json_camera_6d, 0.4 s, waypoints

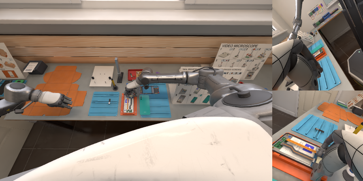R -40 49 794, -2 73 69, -100 -1 -2, 11, tips 17 32 123, 18 69 124, 7 49 68, -11 46 60. L -407 102 613, 31 47 82, -95 15 28, 0, tips 23 -48 87, 19 -51 134, 6 -47 80, -11 -44 71. Base. Head -18 60. Camera 744, 0 -50 -87
{"right": {"position": [-0.040, 0.049, 0.794], "rotation": [0.009, 0.686, -0.727, -1.000, -0.008, -0.019], "gripper": 0.011, "thumb": [0.017, 0.032, 0.123], "index": [0.018, 0.069, 0.124], "middle": [0.007, 0.049, 0.068], "ring": [-0.011, 0.046, 0.060]}, "left": {"position": [-0.407, 0.102, 0.613], "rotation": [-0.010, 0.868, -0.497, -0.950, 0.146, 0.275], "gripper": 0.000, "thumb": [0.023, -0.048, 0.087], "index": [0.019, -0.051, 0.134], "middle": [0.006, -0.047, 0.080], "ring": [-0.011, -0.044, 0.071]}, "base": [0.000, 0.000, 0.000], "head": [-0.315, 1.046]}

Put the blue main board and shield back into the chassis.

{"right": {"position": [-0.040, 0.050, 0.796], "rotation": [0.011, 0.679, -0.734, -1.000, -0.012, -0.026], "gripper": 0.000, "thumb": [0.017, 0.045, 0.119], "index": [0.020, 0.057, 0.118], "middle": [0.007, 0.048, 0.068], "ring": [-0.011, 0.046, 0.061]}, "left": {"position": [-0.407, 0.102, 0.613], "rotation": [-0.010, 0.868, -0.497, -0.950, 0.146, 0.275], "gripper": 0.000, "thumb": [0.023, -0.048, 0.087], "index": [0.019, -0.052, 0.134], "middle": [0.006, -0.047, 0.080], "ring": [-0.011, -0.044, 0.071]}, "base": [0.000, 0.000, 0.000], "head": [-0.313, 1.046]}
